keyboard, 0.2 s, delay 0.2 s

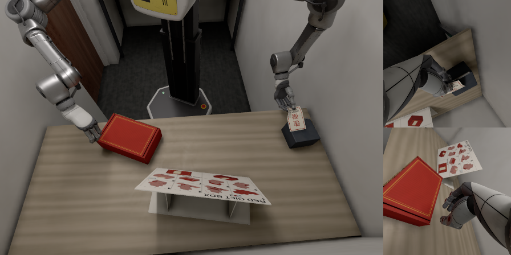R -420 743 379, -10 97 -21, 85 -3 -53, 22, tips 15 31 134, 25 69 135, 6 70 135, -11 71 131. L 475 791 541, 25 8 -96, 2 -100 -8, 0, tips 17 -43 134, 25 -55 135, 7 -57 135, -11 -52 132. Base. Camera 899, -1 88 48, 100 1 0

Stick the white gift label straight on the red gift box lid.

L> a50 r8 s8 i1 e2 thumb 0 -1 0
